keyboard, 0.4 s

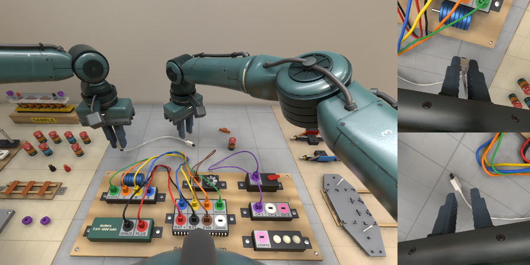R -42 422 455, 0 100 0, -70 0 -71, 21. L -210 369 355, 2 100 -5, -100 2 -2, 12. Base. Head 0 43. Camera 1294, 0 68 73, 100 0 0

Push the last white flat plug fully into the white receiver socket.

R> f6 L> d4 w1 i2 e2 j1 x12
